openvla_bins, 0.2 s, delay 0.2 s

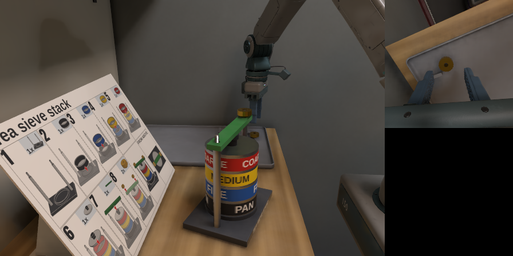R 205 -36 1019, 3 94 33, -43 31 -85, 47. Base. Camera 397, -3 -94 -34

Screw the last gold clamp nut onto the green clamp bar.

128 128 129 128 128 128 109 128 128 128
